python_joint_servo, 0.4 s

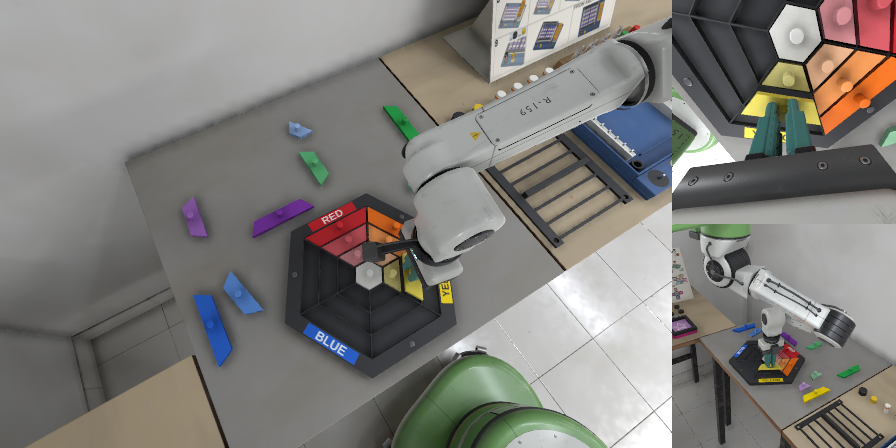R joints 82 77 -133 135 -132 72 1, 502 -57 54, 0 0 -100, 90 -43 0, 12. Torso joints 529. Base. Head -45 66. Camera 484 153 607, 29 -29 -91, -71 -71 0
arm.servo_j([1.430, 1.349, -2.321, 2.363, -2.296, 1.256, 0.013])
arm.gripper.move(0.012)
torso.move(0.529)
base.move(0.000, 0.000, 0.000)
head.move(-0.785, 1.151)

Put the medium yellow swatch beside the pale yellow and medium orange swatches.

arm.servo_j([1.428, 1.321, -2.357, 2.320, -2.332, 1.231, 0.006])
arm.gripper.move(0.000)
